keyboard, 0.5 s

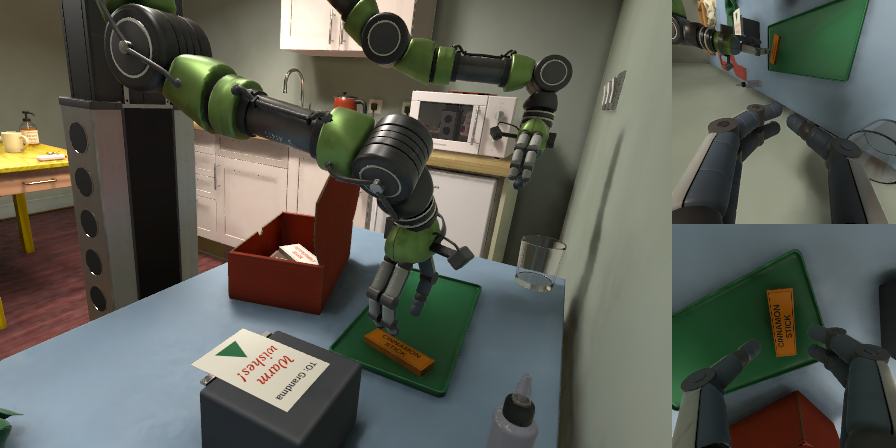R 116 289 493, -1 100 -1, -71 -2 -70, 50, tips 0 -34 145, 12 33 146, -12 33 146. L 366 128 755, -40 61 -68, 32 79 53, 5, tips 0 12 145, 12 -10 147, -12 -11 147. Base. Camera 358, 2 31 95, 100 -7 0

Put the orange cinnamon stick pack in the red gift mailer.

R> f18 s1 x1 L> x1
